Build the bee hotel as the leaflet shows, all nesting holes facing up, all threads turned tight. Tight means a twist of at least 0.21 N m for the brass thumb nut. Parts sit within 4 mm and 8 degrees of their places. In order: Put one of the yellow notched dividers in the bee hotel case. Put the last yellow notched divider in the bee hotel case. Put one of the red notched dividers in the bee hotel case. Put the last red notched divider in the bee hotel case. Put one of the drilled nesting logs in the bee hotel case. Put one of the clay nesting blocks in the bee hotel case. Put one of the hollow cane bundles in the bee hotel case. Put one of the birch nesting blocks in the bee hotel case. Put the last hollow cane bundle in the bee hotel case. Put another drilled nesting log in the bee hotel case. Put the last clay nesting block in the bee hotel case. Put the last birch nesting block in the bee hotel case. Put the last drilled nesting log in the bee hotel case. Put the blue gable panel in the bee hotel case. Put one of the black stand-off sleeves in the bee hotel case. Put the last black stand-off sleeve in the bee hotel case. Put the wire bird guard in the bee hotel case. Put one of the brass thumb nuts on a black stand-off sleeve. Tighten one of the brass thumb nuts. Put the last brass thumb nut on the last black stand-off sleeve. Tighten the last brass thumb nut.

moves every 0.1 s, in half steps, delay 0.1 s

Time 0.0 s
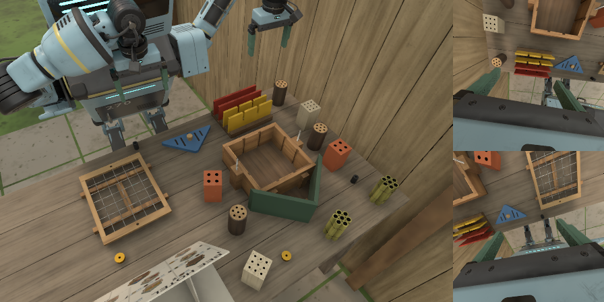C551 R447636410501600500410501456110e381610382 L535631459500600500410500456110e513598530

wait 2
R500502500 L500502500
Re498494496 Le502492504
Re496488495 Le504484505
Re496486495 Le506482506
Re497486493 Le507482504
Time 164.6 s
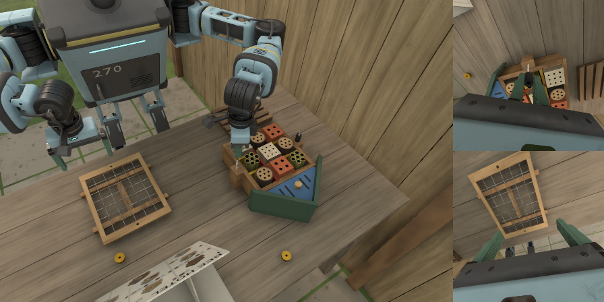C551 R409666372500600500410500457110e332612370 L512670387500600500498500600017e535621460

L500512500
L501512498
L501512498499500502500
L500512500
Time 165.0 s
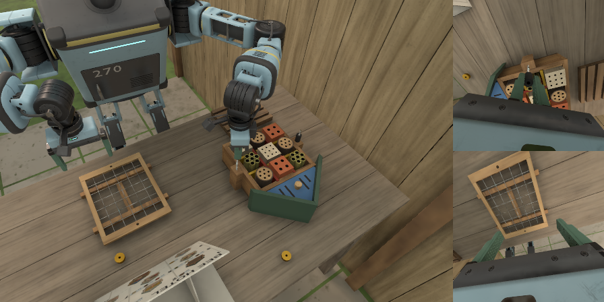C551 R409666372500600500410500457110e332612370 L512672387500600500498500600017e535622460

L500510500
L500510500
hold
L500502500
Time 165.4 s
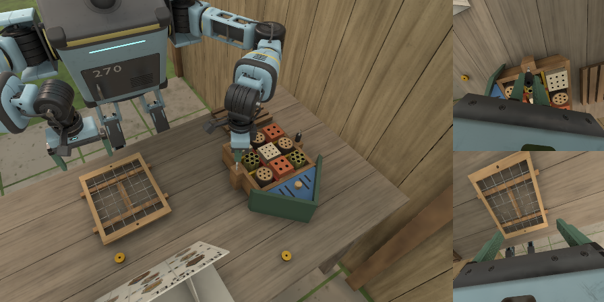C551 R409666372500600500410500457110e332612370 L513675386499600500498500600017e535623460

hold
hold
L500518500
L500536500
L500546500
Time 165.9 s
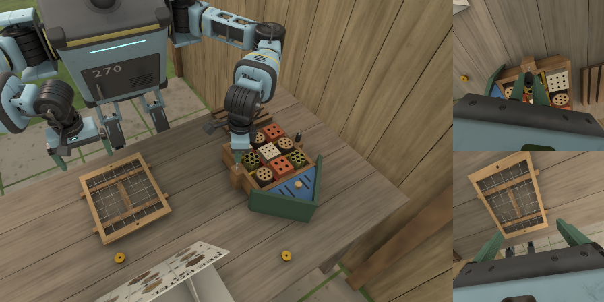C551 R409666372500600500410500457110e332612370 L512676386499600500498500600017e535624460

L500544500
L499534502
L500524500
L500512500
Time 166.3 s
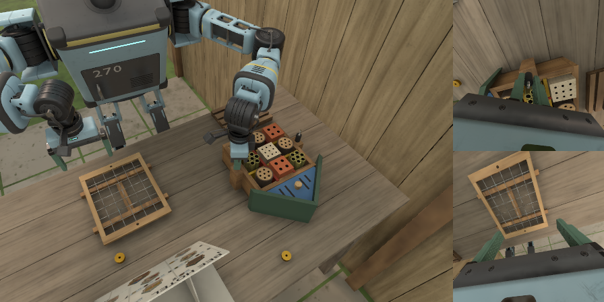C551 R409666372500600500410500457110e331612370 L512686387499600500498500600017e535629460

hold
hold
L500500500500500500513
hold
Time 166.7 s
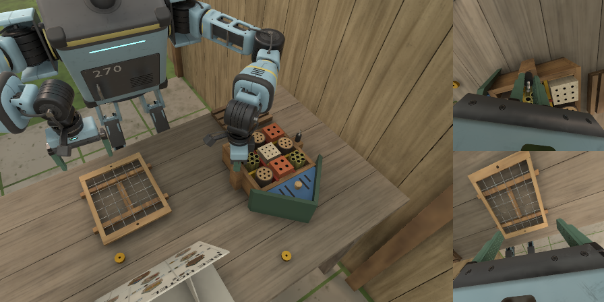C551 R409666372500600500410500457110e332612370 L512687387499600500498500600017e535629460

hold
hold
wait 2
R510500480 L500474500e499480497
R521500456 L500450500
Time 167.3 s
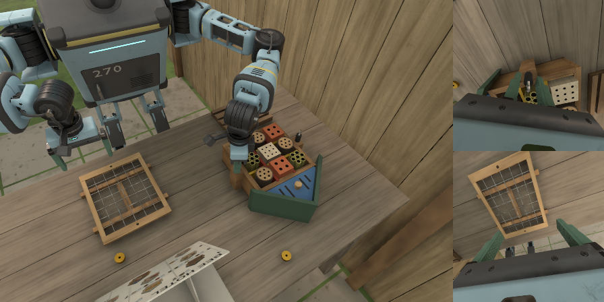C551 R409666372500600500410500457110e332612370 L512687387499600500498500600030e535629460

R528500440 L500436500
R533500433 L496438502502504501500
R528500440 L477456502501516498500
R521500456 L453482503501528498500
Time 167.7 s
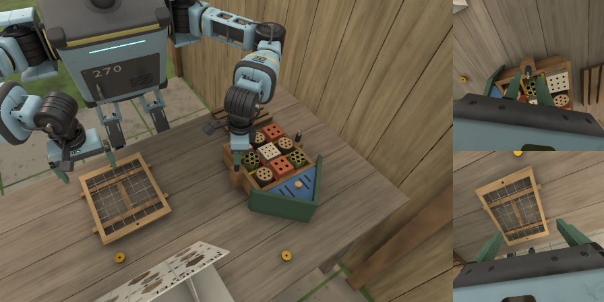C551 R413666362500600500410500457110e338613369 L512676387499600500499500600030e535623460

R509500478 L429508505500534500500
R503500492 L415526508500536500500e484508476
L409538509500536500500e480510471
L408540508500536500500
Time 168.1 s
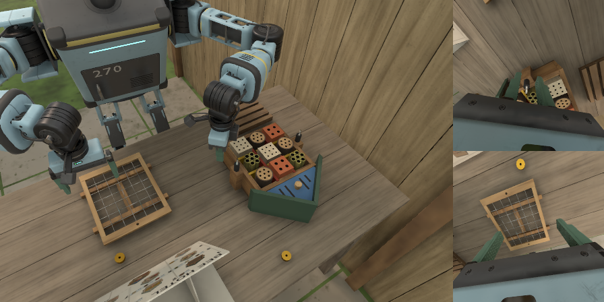C551 R417666355500600500410500457110e341614368 L498675388500600500524500597030e533623456

L406540507500536500500
L406542507502536501500
L405544509502536501500
L405542509500536500497e459518460
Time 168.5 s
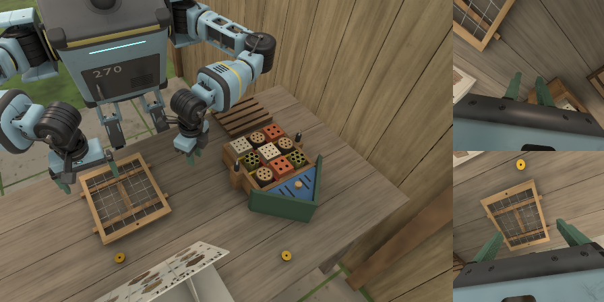C551 R417666355500600500410500457110e341614368 L477684390500600501549500587030e526627448

L406540507500534500500e455516460
L406542507499536502500e450520459
L408542508499536502500
L410538507500534500500
